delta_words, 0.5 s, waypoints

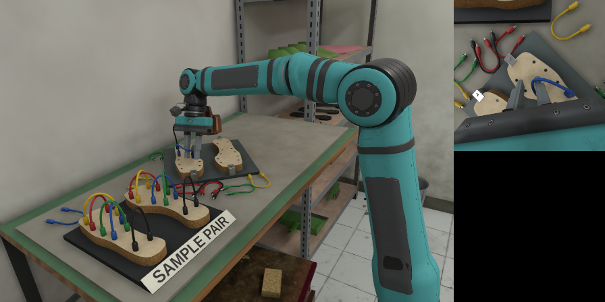R -136 421 962, -12 94 -31, -93 0 37, 22. Camera 490, -2 39 92, 100 6 0

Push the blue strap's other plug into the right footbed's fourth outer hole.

R right 11 down 3 near 72 ccw 11 close 1
